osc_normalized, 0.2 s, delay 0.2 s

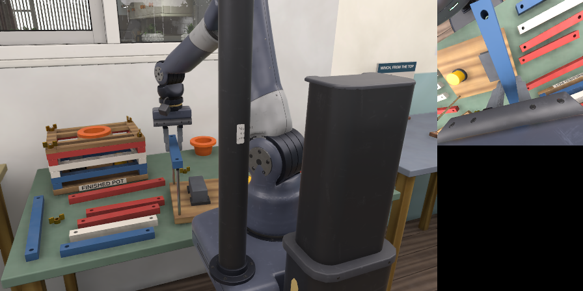R 402 155 195, 0 0 -100, 15 99 0, 26. Base. Camera -545 362 549, 88 -33 -34, -35 -94 0

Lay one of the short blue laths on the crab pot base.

[-0.001, -0.003, -0.031, 0.000, 0.000, 0.000, 0.99, 0.000, 0.000, 0.000]
